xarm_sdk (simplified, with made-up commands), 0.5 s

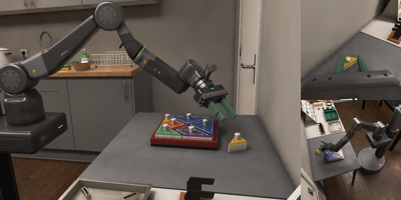R 849 -46 108, 54 -61 -58, -75 -67 0, 40. Base. Camera 770 -895 387, -20 95 -25, 98 19 -5
arm.set_servo_cartesian([848.7, -45.7, 108.4, -179.8, -54.6, -48.4])
arm.set_gripper_position(306)
base.move(0.0, 0.0, 0.0)

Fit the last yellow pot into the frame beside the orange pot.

arm.set_servo_cartesian([868.4, -46.6, 81.7, -180.4, -55.0, -52.2])
base.move(-0.1, 0.0, 0.0)
